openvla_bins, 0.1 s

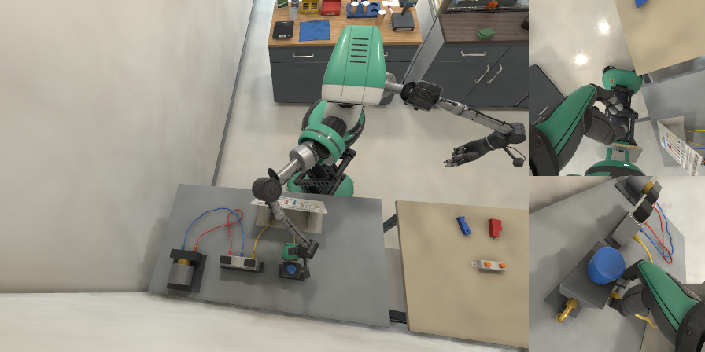R 138 409 1235, 23 42 88, -97 3 24, 10, tips 15 32 125, 23 57 125, 7 56 124, -10 43 56, -22 41 51. L 785 -60 1048, -85 31 42, -48 -18 -86, 29, tips 15 -25 125, 24 -69 126, 7 -69 126, -10 -40 66, -21 -39 59. Base. Camera 1355, -11 -42 -90

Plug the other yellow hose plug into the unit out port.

128 128 127 128 128 128 0 128 129 127 128 128 128 128 127 128 128 128 128 128 128 128 128 128 128 128 128 128 77 128 128 128 128 128 128 128 128 128 128 128 128 128 128 128 128 128 128
